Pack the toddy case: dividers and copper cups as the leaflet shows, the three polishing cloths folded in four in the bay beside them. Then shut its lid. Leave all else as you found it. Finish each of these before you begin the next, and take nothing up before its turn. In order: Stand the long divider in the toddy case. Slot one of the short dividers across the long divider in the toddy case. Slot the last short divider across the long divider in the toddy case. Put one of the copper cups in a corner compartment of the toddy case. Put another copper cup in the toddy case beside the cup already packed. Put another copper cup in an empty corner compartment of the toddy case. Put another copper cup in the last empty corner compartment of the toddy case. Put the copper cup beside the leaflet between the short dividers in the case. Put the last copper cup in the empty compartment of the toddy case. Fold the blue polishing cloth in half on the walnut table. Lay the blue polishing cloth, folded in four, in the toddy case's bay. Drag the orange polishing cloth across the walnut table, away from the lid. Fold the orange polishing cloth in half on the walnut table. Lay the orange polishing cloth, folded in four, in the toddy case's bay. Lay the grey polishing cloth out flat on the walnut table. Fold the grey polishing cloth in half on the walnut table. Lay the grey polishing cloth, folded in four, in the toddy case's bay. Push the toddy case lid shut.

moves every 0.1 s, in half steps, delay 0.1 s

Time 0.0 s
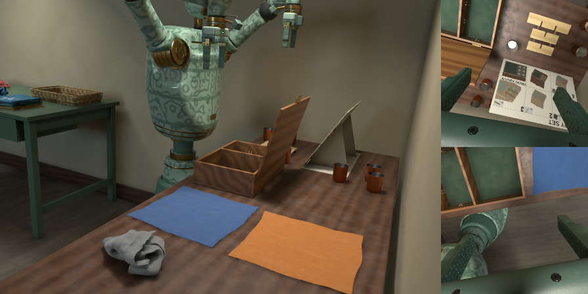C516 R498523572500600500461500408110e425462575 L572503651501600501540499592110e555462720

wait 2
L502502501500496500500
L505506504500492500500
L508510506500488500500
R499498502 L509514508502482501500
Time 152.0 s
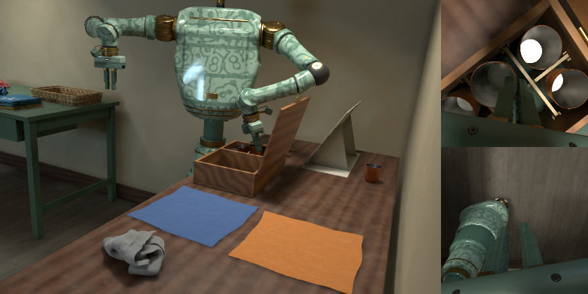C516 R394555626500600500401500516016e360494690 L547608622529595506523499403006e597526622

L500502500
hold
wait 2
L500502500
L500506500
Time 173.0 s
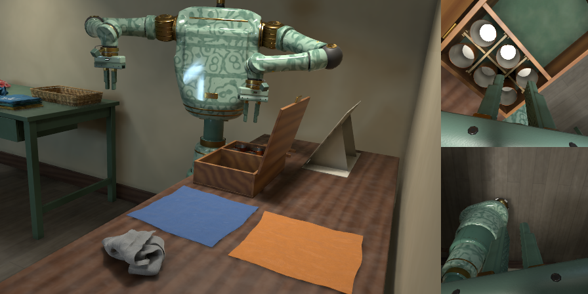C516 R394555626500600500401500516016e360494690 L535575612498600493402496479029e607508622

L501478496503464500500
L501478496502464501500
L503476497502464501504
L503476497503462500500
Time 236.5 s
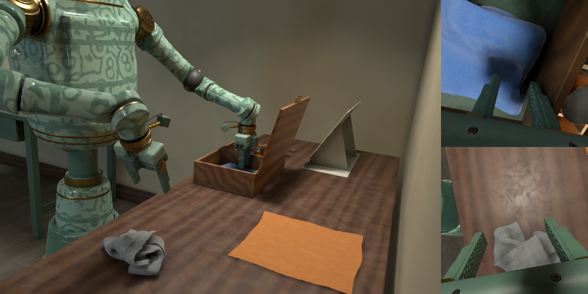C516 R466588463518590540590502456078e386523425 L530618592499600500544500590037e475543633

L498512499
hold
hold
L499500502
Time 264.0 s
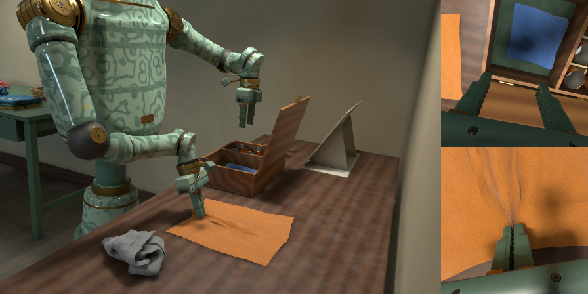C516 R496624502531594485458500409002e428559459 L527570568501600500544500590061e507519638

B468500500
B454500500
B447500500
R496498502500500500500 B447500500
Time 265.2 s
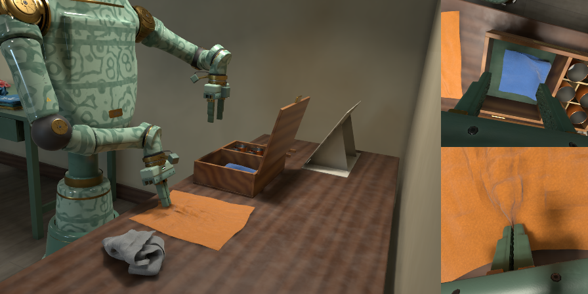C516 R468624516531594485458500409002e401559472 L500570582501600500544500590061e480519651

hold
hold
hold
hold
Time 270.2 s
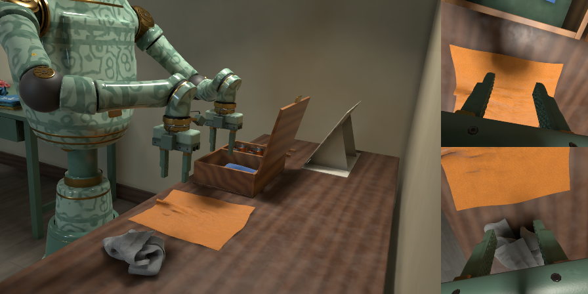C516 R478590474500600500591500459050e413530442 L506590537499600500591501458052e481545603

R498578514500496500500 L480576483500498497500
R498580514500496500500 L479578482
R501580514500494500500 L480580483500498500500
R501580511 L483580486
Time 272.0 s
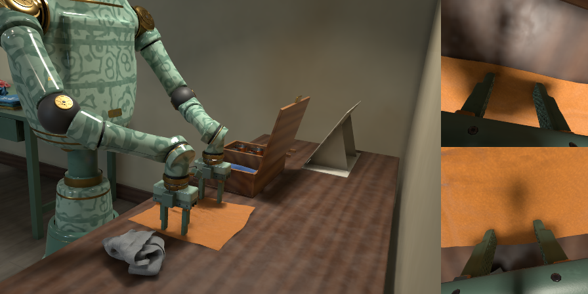C516 R478626478500600500593500463050e414544457 L500626532500600500592500460052e470554595

R500504500 L500504500
R500506500 L499504502
R500506500 L499506502500498500497
R499506502
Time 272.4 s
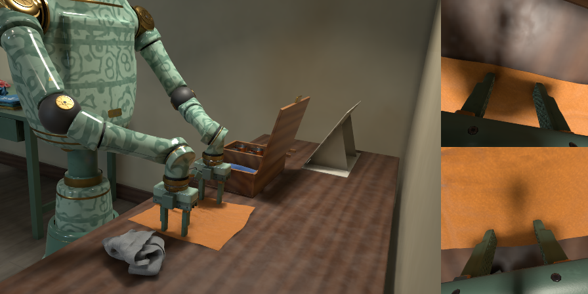C516 R478627478500600500593500463050e414545458 L500626532500600500592500460049e470554595

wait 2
L500504500
hold
R500504500500502500492 L500504500500500500494
hold
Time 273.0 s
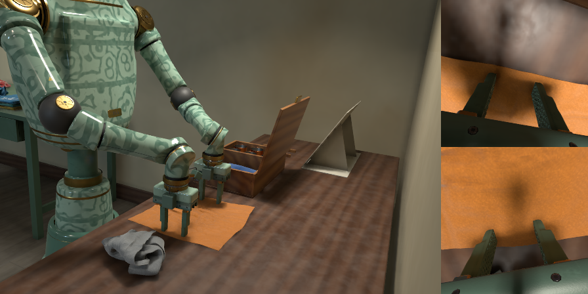C516 R478627478500600500593500463042e414545458 L500626532500600500592500460043e470554595

hold
hold
R499504502500500500495 L500504500498500499494
hold
R497506500500500500493 L499506502500500500493
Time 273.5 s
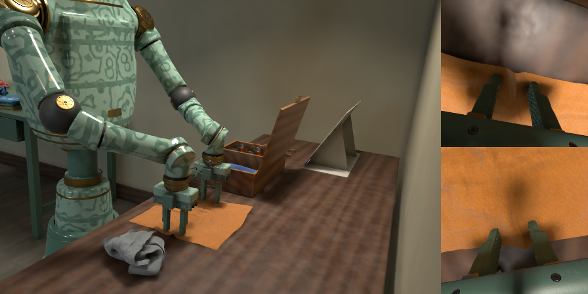C516 R478627478500600500593500463037e414545458 L500626532500600500592500460037e470554595

hold
R498504499502500501494 L500504500500500500494
hold
R500506500500500500494 L502504501500500500494
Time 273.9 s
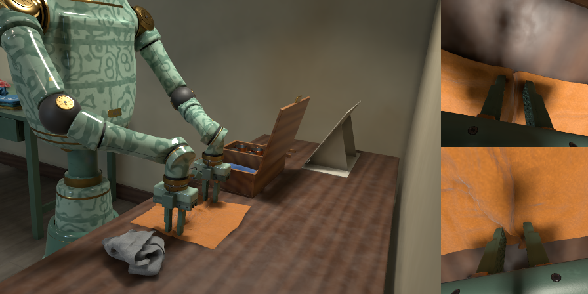C516 R478627478499600500593501463025e414545458 L500626532500600500592500460025e470554595

hold
R498504499500500500493 L499504502500500500494
hold
R498506499500500500494 L502506501500500500493
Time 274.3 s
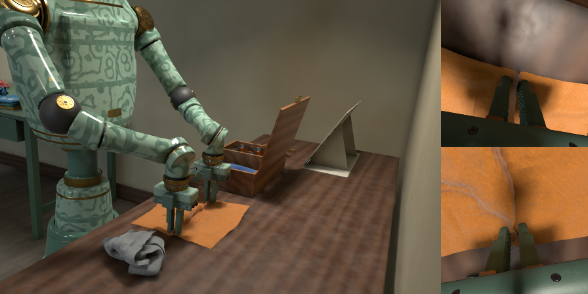C516 R478627478499600500593501463012e414545458 L500626532500600500592500460013e470554595

R498506499500500500494 L502506501500500500493
hold
R498504499 L499504502500500500495
hold
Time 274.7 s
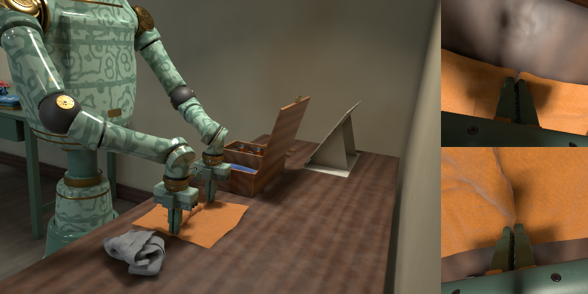C516 R478627478500600500593500463004e414545458 L500626532500600500592500460002e470554595

R498506499
L499506502
hold
hold
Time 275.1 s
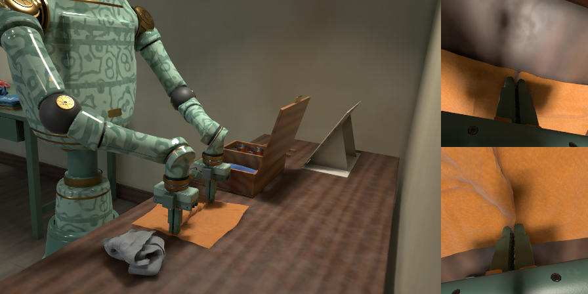C516 R478627478500600500593500463004e414545458 L500626532500600500592500460002e470554595

R497504500
hold
R498506499 L499504502
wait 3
R498504499 L499506502
hold
hold
R498506499
hold
L499504502
hold
R498504499 L500506500
hold
hold
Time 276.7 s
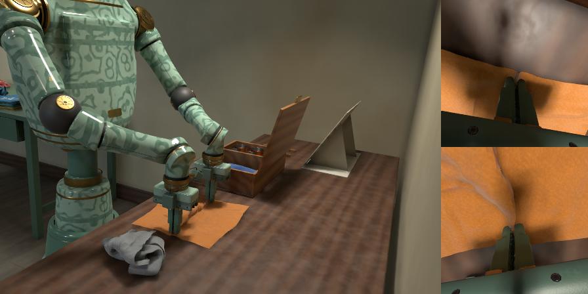C516 R478627478500600500593500463004e414545458 L500626532500600500592500460002e470554595

R498506499
L499504502
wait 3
L499506502
R498504499
hold
hold
R498506499
hold
L499504502
hold
L500506500
R498504499
hold
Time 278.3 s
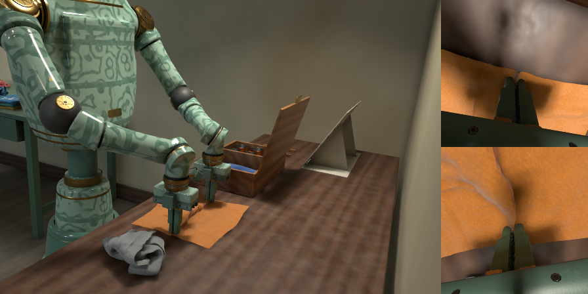C516 R478627478500600500593500463004e414545458 L500626532500600500592500460002e470554595

hold
R498506499 L499504502
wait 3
L500506500
R498504499
hold
R498506499
hold
L499504502
hold
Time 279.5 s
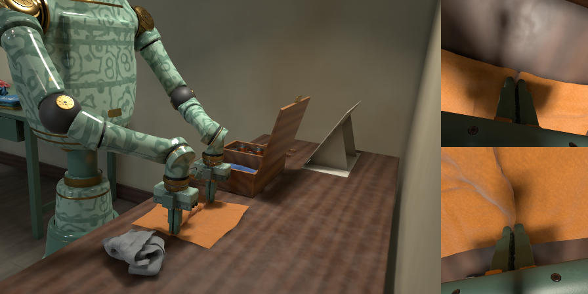C516 R478627478500600500593500463004e414545458 L500626532500600500592500460002e470554595

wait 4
R498496499 L500496503
R498484499 L500484503
R498470499500500500495 L502468501
R497456500 L499456502
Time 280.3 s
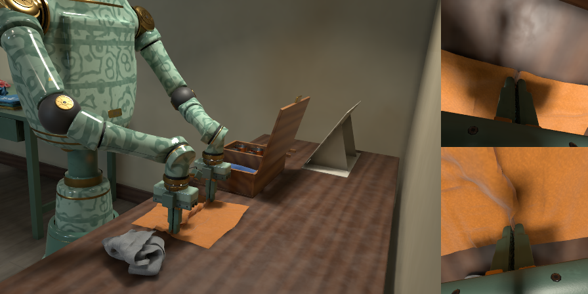C516 R478625478499600500593501463003e413544456 L501624532500600500592500460002e471554596

R496448499 L499448502
R496444499 L500444503
R497442497 L502442501
R500442500 L502442501
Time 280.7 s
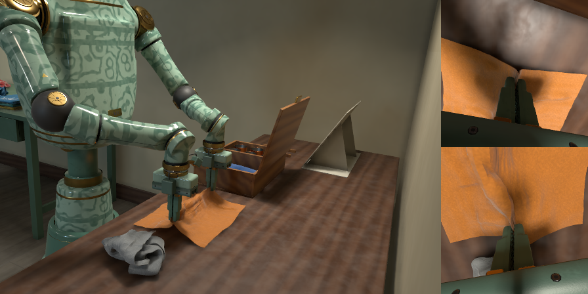C516 R478614478500600500593500463002e412541451 L501613532500600500592499460002e473553599

R503444497 L504444501
R507444495 L507446501
R514446493 L514446496
R519450493 L519450493
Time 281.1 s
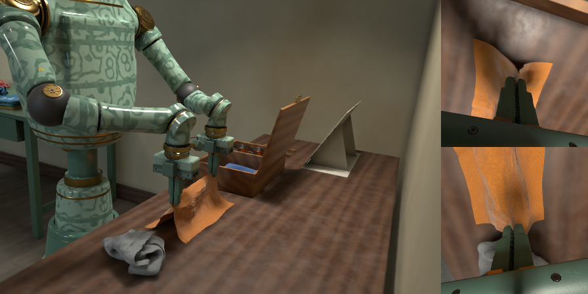C516 R479602477500600500593500463002e413536447 L502602532501600500592499460002e476550600

R525454489 L526452491
R529454488 L530456489
R534454487 L534456487
R536456489 L534458487
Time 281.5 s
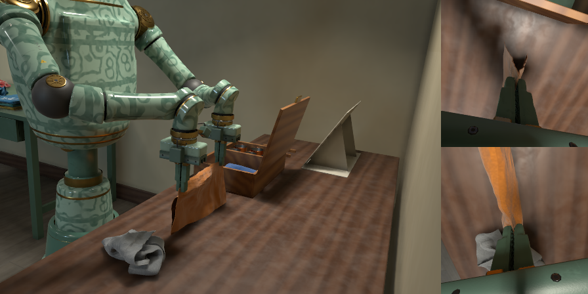C516 R484592475499600500593501463002e418531447 L508592530500600500592500460002e481545596

R533462489 L533462489
R528468489 L529468491
R521476491 L519476493
R514484493 L512484495
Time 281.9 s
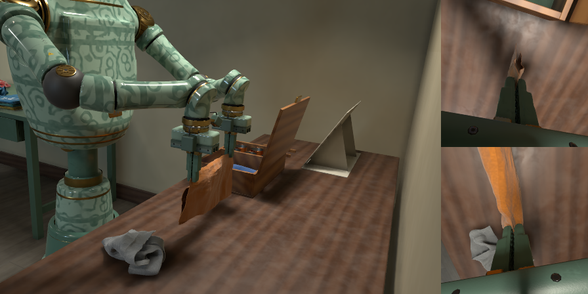C516 R491585472499600500593501463002e423526448 L515585528500600500592500460002e485540592

R505492497
hold
hold
hold
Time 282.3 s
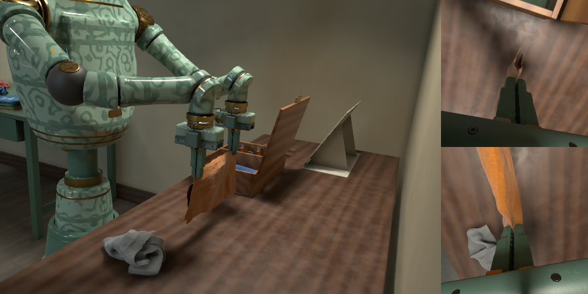C516 R492583472499600500593501463002e424526449 L516583527500600500592500460002e485539592

hold
hold
L500498500
hold
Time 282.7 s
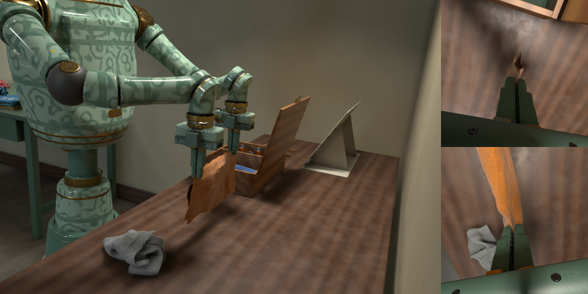C516 R492584472499600500593501463002e424526449 L516584527500600500592500460002e485539592

hold
R505502497 L504504498
R512506495 L511508496
R519510493 L519512493
